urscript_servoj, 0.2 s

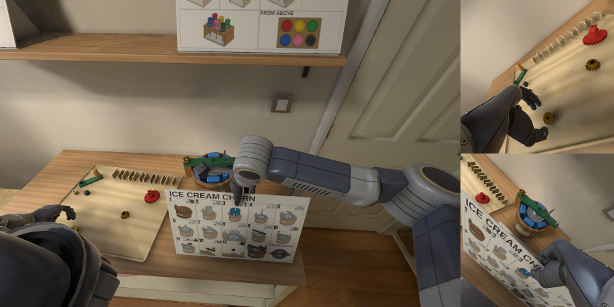R joints 4 84 -84 95 65 -88 70, 399 86 1123, -26 -8 -96, 90 34 -27, 0, tips 16 41 124, 20 53 126, 4 52 125, -12 50 121, -27 48 109. L joints 94 43 -24 46 50 -69 -67, 243 717 913, 0 0 -100, -95 -31 0, 43, tips 15 -18 124, 24 -76 125, 6 -76 126, -10 -40 66, -21 -39 59. Torso joints 731. Base. Camera 112 26 1596, 69 20 -69, 28 -96 0
servoj([0.0721, 1.4731, -1.4729, 1.6667, 1.1336, -1.5289, 1.2226]) # right
rq_move(255) # right
set_thumb([0.016, 0.041, 0.124]) # right
set_index([0.020, 0.053, 0.126]) # right
set_middle([0.004, 0.052, 0.125]) # right
set_ring([-0.012, 0.050, 0.121]) # right
set_little([-0.027, 0.048, 0.109]) # right
servoj([1.6476, 0.7541, -0.4169, 0.8017, 0.8692, -1.2093, -1.1653]) # left
rq_move(140) # left
set_thumb([0.015, -0.018, 0.124]) # left
set_index([0.024, -0.076, 0.125]) # left
set_middle([0.006, -0.076, 0.126]) # left
set_ring([-0.010, -0.040, 0.066]) # left
set_little([-0.021, -0.039, 0.059]) # left
set_torso([0.731])
set_base([0.000, 0.000, 0.0000])

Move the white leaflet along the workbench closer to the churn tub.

servoj([0.0687, 1.4663, -1.4864, 1.6074, 1.1650, -1.4978, 1.1787]) # right
set_thumb([0.016, 0.071, 0.109]) # right
set_index([0.019, 0.033, 0.116]) # right
set_middle([0.005, 0.044, 0.121]) # right
set_little([-0.027, 0.048, 0.108]) # right
servoj([1.6469, 0.7551, -0.4167, 0.7988, 0.8698, -1.2086, -1.1663]) # left
set_thumb([0.015, -0.017, 0.124]) # left
set_little([-0.021, -0.039, 0.060]) # left
